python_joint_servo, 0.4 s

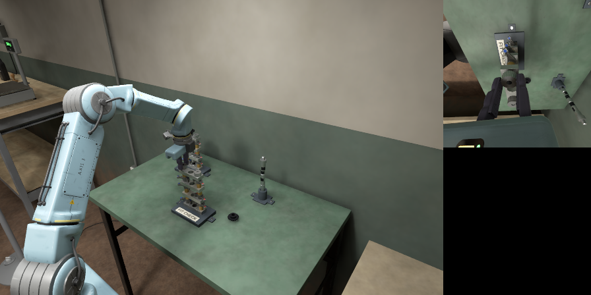R joints -29 37 -24 87 -143 -70 -80, 605 136 206, 1 1 -100, 99 16 1, 24. Torso joints 492. Base. Camera -26 -592 767, 67 58 -47, 63 -77 -5
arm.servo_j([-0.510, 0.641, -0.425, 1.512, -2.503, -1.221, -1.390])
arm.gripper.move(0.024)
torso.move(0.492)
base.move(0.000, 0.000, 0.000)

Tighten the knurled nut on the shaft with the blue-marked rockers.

arm.servo_j([-0.617, 0.672, -0.623, 1.537, -2.357, -1.243, -0.598])
arm.gripper.move(0.000)
